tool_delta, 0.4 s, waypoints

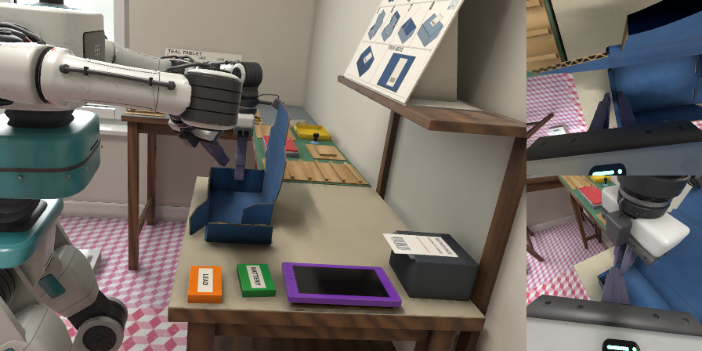R -73 330 1075, 42 70 58, 80 1 -59, 0. L -29 373 1103, 0 100 -1, 7 -1 -100, 19. Base. Camera 424, 3 32 95, 100 -9 0

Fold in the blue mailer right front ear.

R452540427493461515501 L501522447490500500501 B500500500
